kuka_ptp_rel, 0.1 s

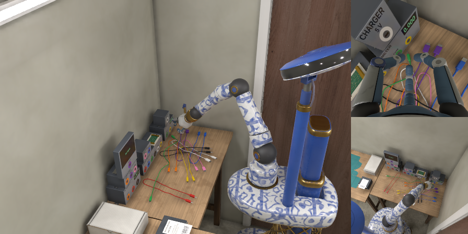R joints 49 33 22 108 74 -16 68, 570 -349 938, 53 -46 -71, -82 -8 -56, 23, tips 0 -19 146, 17 10 146, -17 10 146. Torso joints 507. Base. Camera 140 1453 2189, 20 -82 -54, -98 -21 -4

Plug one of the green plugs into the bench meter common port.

PTP_REL {A1 0.47, A2 0.65, A3 1.98, A4 0.61, A5 -2.68, A6 -2.53, A7 8.68}
GRIP(23.0)
